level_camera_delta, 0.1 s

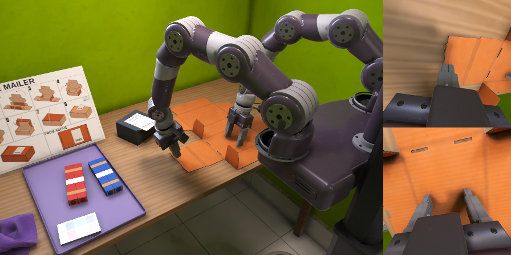R 185 772 1065, -18 98 -12, -55 0 83, 64. L -39 743 929, 25 95 18, 79 -31 53, 0. Base. Camera 790, 1 56 83, 100 -2 0

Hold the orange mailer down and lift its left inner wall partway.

R499500498500500500500 L499500498500500500505 B500500500
